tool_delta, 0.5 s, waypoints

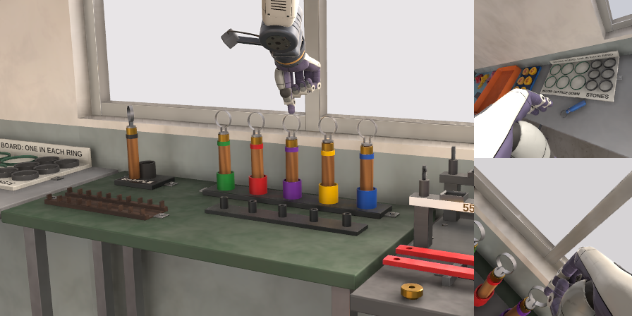R 102 226 1460, 6 97 21, 28 -22 93, 0, tips 21 44 80, 17 47 124, 6 44 74, -10 40 66, -22 38 60. L -621 71 1459, 0 100 0, 23 0 -97, 96, tips 15 12 123, 21 -106 124, 4 -106 125, -13 -107 122, -28 -104 102. Base. Camera 1220, -1 22 98, 100 3 0

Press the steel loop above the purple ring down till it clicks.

R499492525502500500500t500501501i500502501m500500500r501500500l500500500 L498501502500500500500 B500500500
